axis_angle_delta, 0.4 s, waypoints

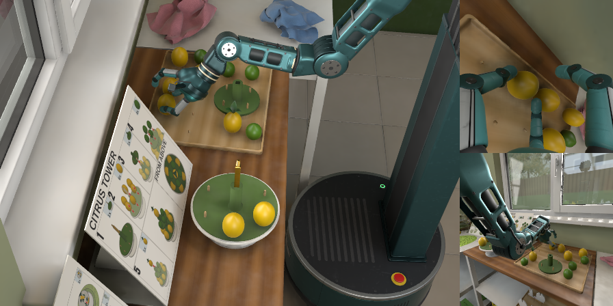R 661 1 70, 70 -29 -65, -3 -93 37, 64, tips 0 -41 152, 35 20 152, -35 20 152. Base. Camera 504 1354 1320, -1 -68 -74, -100 -2 4

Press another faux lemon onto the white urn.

position: 0.0 0.0 -2.9; rotation: 0.32 -0.57 0.76 0.1; gripper: 6.4; thumb: 0.0 0.0 0.0; index: 0.0 0.0 -0.1; middle: 0.0 0.1 0.0
base: 0.0 0.0 0.0
